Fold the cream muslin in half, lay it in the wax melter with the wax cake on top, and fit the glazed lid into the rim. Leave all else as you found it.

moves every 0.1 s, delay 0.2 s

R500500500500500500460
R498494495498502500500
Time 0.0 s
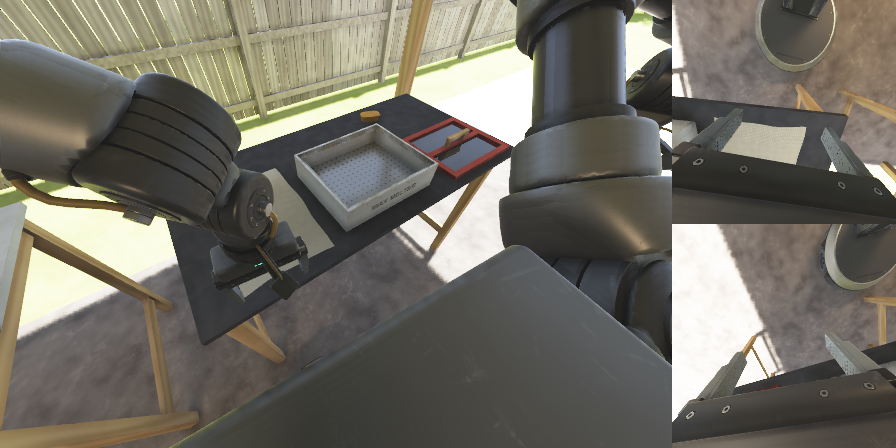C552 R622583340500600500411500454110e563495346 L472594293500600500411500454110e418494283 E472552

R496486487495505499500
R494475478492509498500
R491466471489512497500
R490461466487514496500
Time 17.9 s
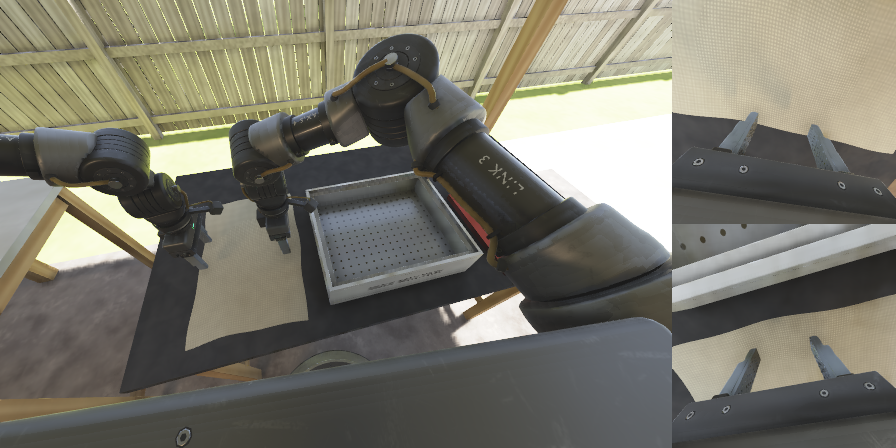C553 R466628336500600500521500402070e521529329 L415628325500600500521500402070e372524296 E492553

R501508499 L501507499
R501504499 L500503500
R501504499 L500504500
hold
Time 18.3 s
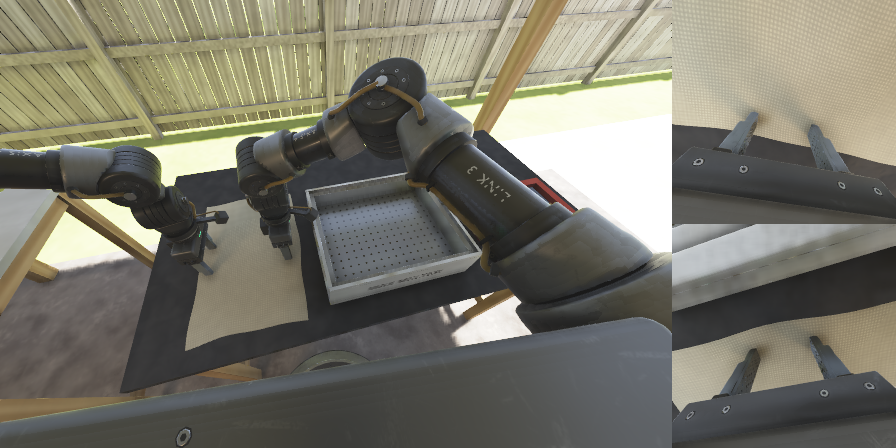C553 R466634336500600500521500402070e520535330 L415634324500600500521500402070e372530298 E492553

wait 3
R501504499500499500490 L500503500500500500490
R501504499500499500490 L500503500500500500490
R501503499500500499490 L500503500500500500490
R500503501500500499490 L500503501500500500490
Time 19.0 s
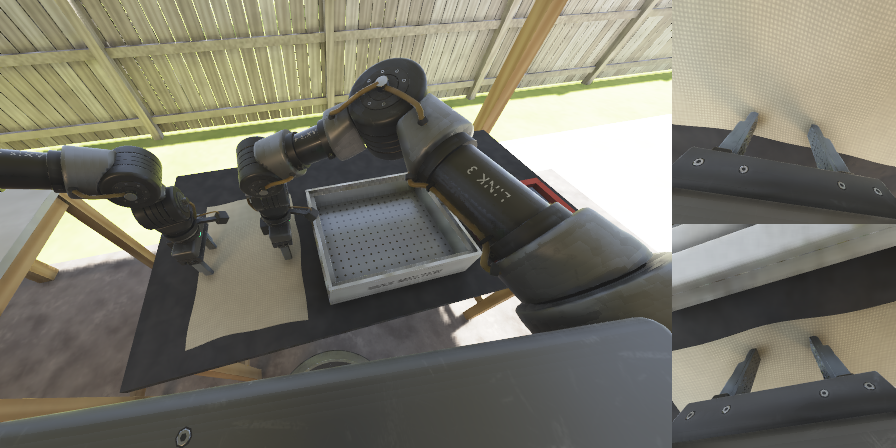C552 R466634336500600500521500402065e520535330 L415634325500600500521500402070e372530298 E492553

R500504501500500500490 L500503501500500500490
R500504501500500500490 L500503501500500500490
R500504500499500500490 L500503500500500500490
R500503501500500500490 L499504501500500500490
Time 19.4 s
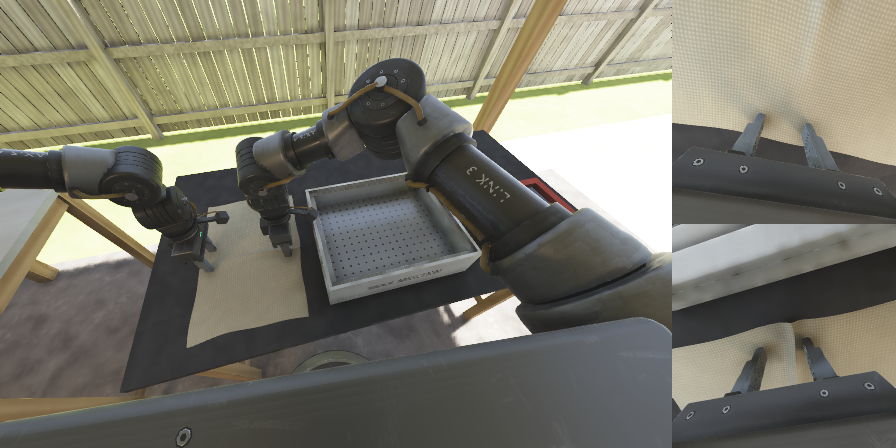C552 R466634336500600500521500402046e520535330 L415634325500600500521500402050e372530299 E492553

R501504500500500500490 L499504501500500500490
R501504500500500500490 L499503501500500500490
R500504500499500500490 L499503500500500500490
R500504501500500500490 L499503501500500500490
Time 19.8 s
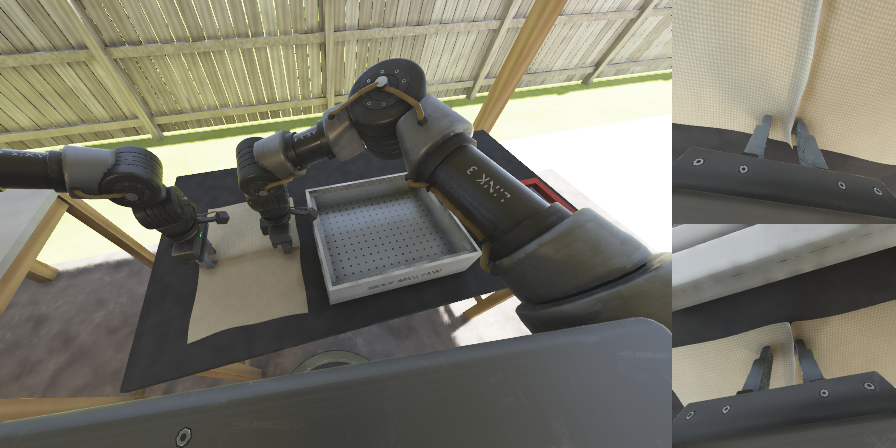C552 R466634336500600500521500402028e520535330 L415634325500600500521500402032e372530299 E492553

R500504501500500500490 L499504501500500500490
R501504501500500499491 L499504501500500500490
R500503501500500499492 L499504501500500500492
R500504501500500500495 L499504501500500500493
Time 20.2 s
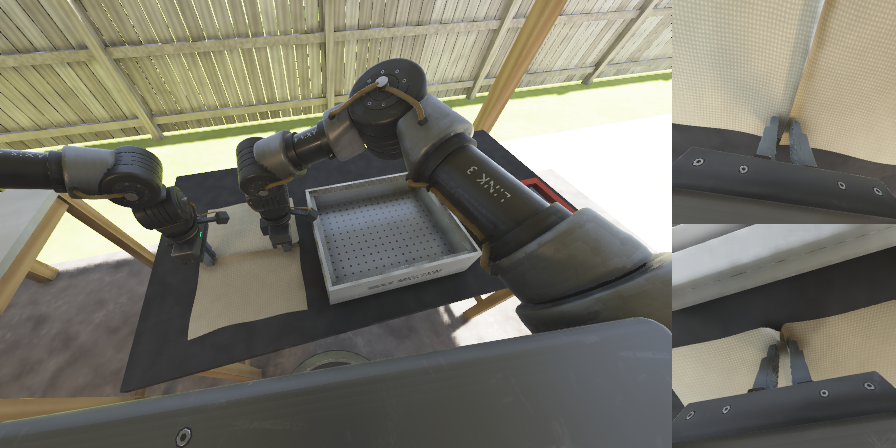C552 R466634336500600500521500402011e520536330 L415634325500600500521500402014e372530299 E492553

R500504501499500500495 L499503501500500500495
R501504500
L499504502
hold
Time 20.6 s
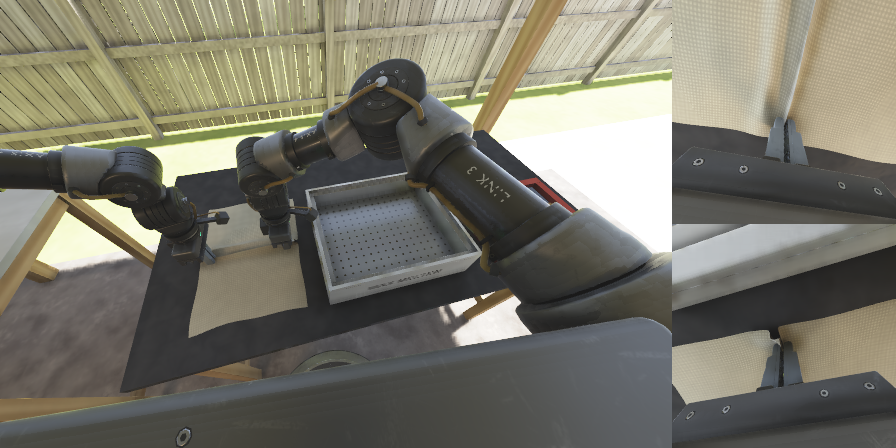C552 R466634336500600500521500402003e520536330 L415634324500600500521500402003e372530298 E492553

hold
hold
L499503501
hold
hold
L499504502
hold
hold
R501505500
L499503501
R501504500
hold
L499504502
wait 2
